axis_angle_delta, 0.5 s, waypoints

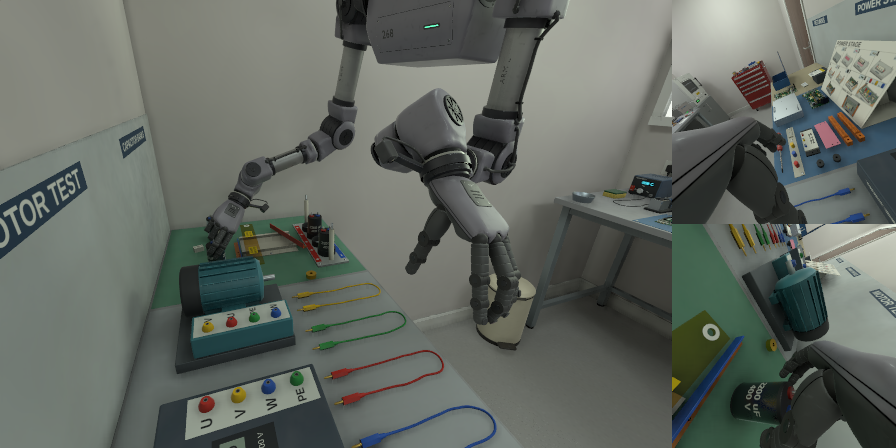R 454 -335 72, 51 -26 -82, 48 88 1, 68, tips 15 6 124, 24 88 125, 5 88 126, -11 40 66, -27 38 59. L 357 349 275, 20 -1 -98, -9 -100 -1, 96, tips 15 12 123, 26 -105 124, 5 -106 125, -16 -106 122, -40 -102 103. Base. Camera 671 532 499, -56 -74 -39, -80 60 2

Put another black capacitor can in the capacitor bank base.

right position: 0.0 0.0 0.0; rotation: 0.04 -0.77 -0.63 0.5; gripper: 4.9; thumb: 0.0 1.1 0.0; index: -0.1 -1.1 0.0; middle: 0.0 -1.1 0.0; ring: 0.0 0.0 0.0; little: 0.0 0.0 0.0
left position: 0.0 0.0 0.0
base: 0.0 0.0 0.0
